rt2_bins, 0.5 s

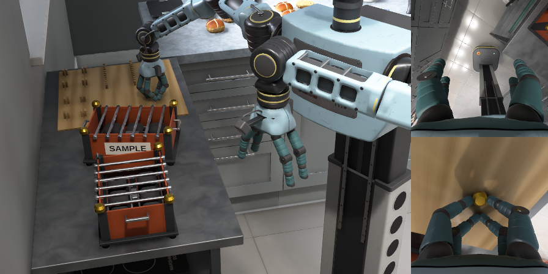R 89 -741 23, 0 0 -100, -99 10 0, 21, tips 19 -17 131, 19 20 131, -19 6 130, -19 -6 130. L 397 109 296, 0 0 -100, 0 -100 0, 112, tips 19 66 131, 19 -66 131, -19 -66 131, -19 66 131. Base. Camera 1124 804 960, -54 -67 -51, -76 65 -4

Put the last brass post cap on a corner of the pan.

0 155 151 163 128 128 135 242 128 127 129 128 131 129 128 130 130 128 126 130 128 128 128 128 128 128 0 128 128 128 128 128 128 128 128 128 128 128 128 128 128 128
